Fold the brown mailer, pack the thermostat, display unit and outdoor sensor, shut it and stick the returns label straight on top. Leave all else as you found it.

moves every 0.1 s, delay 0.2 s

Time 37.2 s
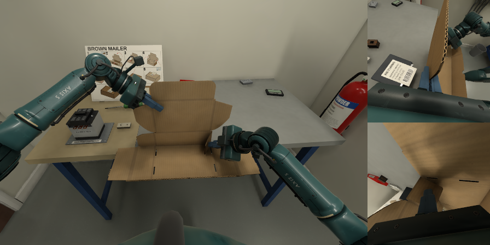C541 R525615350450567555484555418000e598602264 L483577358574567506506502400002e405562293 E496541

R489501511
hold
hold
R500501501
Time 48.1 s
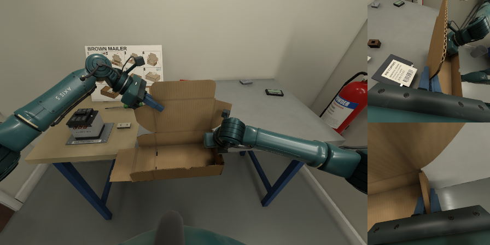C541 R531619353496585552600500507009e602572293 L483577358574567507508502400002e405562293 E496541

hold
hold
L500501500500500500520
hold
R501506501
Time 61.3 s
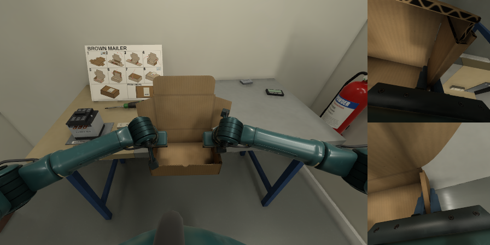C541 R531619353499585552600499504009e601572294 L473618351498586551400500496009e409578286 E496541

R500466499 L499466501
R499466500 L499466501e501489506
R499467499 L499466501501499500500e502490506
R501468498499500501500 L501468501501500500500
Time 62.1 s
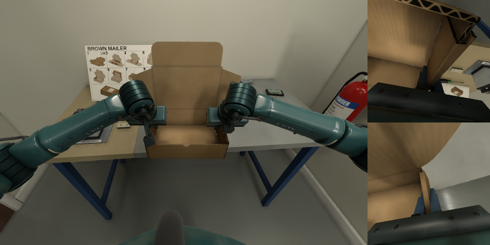C541 R533594352500585552600500501009e602562298 L474593352499586551400500499009e410568293 E496541

R517500477499513501500 L522500505501513500500
R512500482499510500500 L517500504501510499500
R506500490499505500500 L509501503501505499500
hold
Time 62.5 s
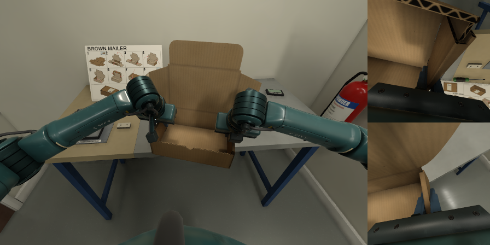C541 R541593341512585551597500477009e605562295 L485592354511586550403499523009e413567295 E496541

hold
hold
B502499500
B507495500
B515489501
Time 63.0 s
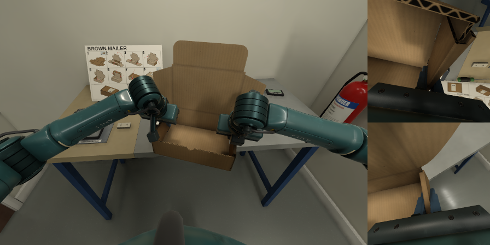C541 R542593339514585551596500474009e606562294 L486592355513586549404500526009e414567296 E496541

B523483502
B531478502
B538473502
B543470502
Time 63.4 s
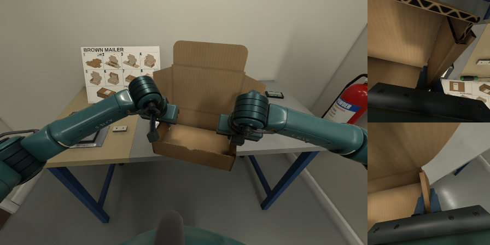C541 R542593339514585551596500474009e605562293 L486592355513586549403500526009e413567294 E496541

B547467503
R500500499 B550465503
B551463503
B552463503
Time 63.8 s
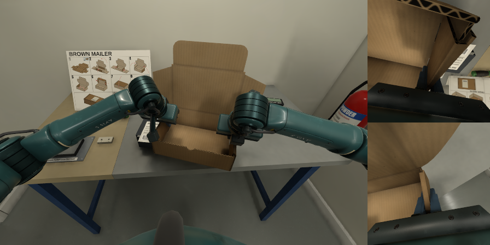C541 R542593339514585551597500474009e604563291 L486592355513586549403500526009e413567293 E496541

B551464504
B549466504
B545468503
B540471502
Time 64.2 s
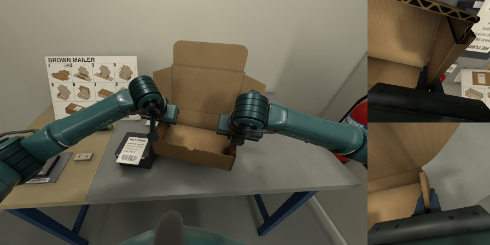C541 R542593339514585550596500474009e604562291 L486592355513586549404500526009e413567293 E496541

B534475502
B528480502
L499499500 B521486501
B513492501
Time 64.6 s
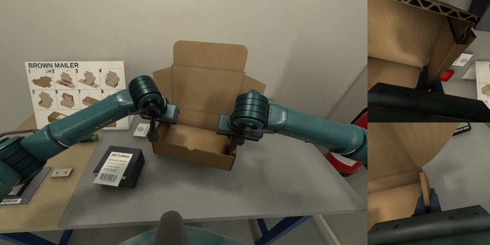C541 R542593339514585550597500474009e605562292 L486592355513586549404500526009e413567294 E496541

hold
hold
hold
hold
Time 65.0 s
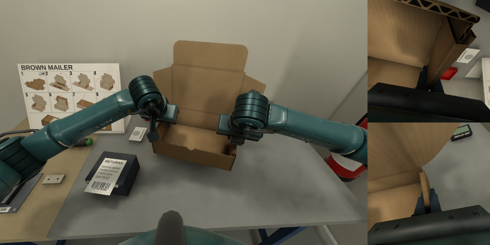C541 R542593339514585550597500474009e606562294 L486592355513586549403500526009e414567295 E496541

hold
R500504503500500500500 L500504503500500500500
R500508505 L500508505
R500516505 L500516504
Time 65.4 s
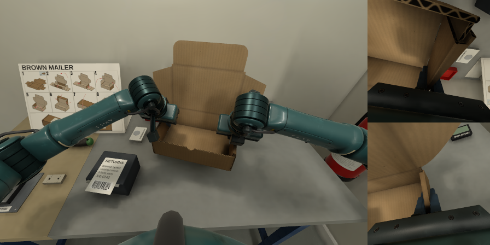C541 R542593339514585551596500474009e606562294 L486592355513586549404500526009e414567296 E496541

R500522502 L500522501
R500525500 L500525499
R500525500 L500525499
R500525500 L500525499
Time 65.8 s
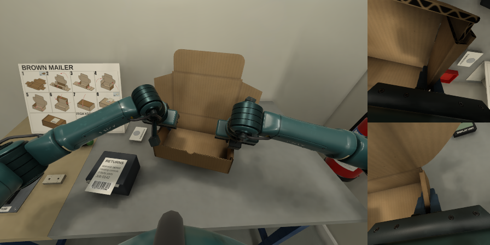C541 R542600341514585551597500474009e606565293 L486600356513586549403500526009e415569295 E496541

R500525500 L500525499
R500525499 L501525499
R500524500 L501524499
R500520500 L500520500
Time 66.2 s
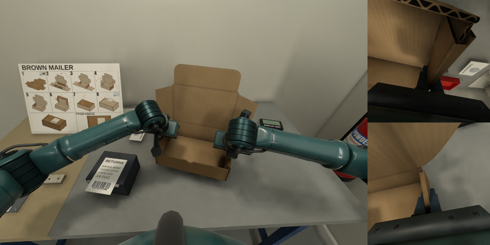C541 R542611341514585551597500474009e606569291 L486610356513586549403500526009e414573292 E496541

R500515500 L500515500e502510495
R500508500 L500508499e502507497
hold
hold
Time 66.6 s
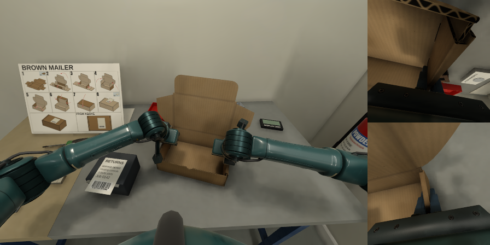C541 R542619341514585551597500474009e606572290 L486618356513586549403500526009e415577290 E496541

hold
R500506500500500500508 L500506500500500500508
R500511500 L500512500
R500517500 L500517500
R500522500 L500522500
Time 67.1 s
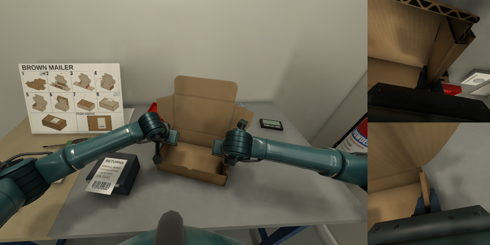C541 R542619341514585551597499474009e606572290 L486618356513586549403500526009e415578290 E496541

R500522500 L500523500
R500521500 L501521500
L501520500
hold
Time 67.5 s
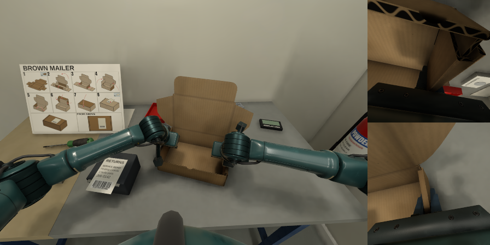C541 R542622342514585551597500474010e606573290 L486621357513585550403500526010e415579291 E496541

hold
hold
hold
R500518501501500500517 L501518501500500500517
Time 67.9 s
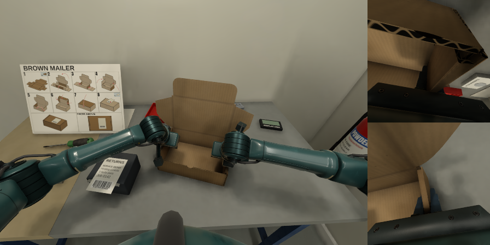C541 R542622342514586550597500474010e606573291 L486622357513586550403499526010e416579291 E496541

hold
hold
hold
R502515501 L500515501
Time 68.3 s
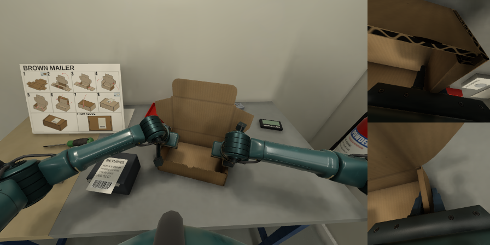C541 R542622342513586549597501474019e606573290 L486622357513586549403500526018e416579291 E496541

R501506496 L499506496
R499494489 L497495490
R496476481 L494477482
R493458475504500499519 L492459477503499499540
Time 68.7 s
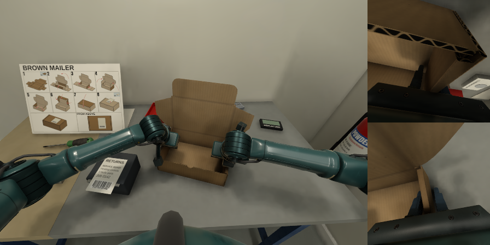C541 R542622340512587548597501474026e606573289 L486622355513587547404500526026e415578290 E496541

R495451473501503500500e499480511 L490451476501499499540e483486498
R499455474497507503500e499467515 L486455479499499500540
R507467482492517508500e508465509 L473468494497498501540
R517482490488526514500e516474495 L459483511494497502534
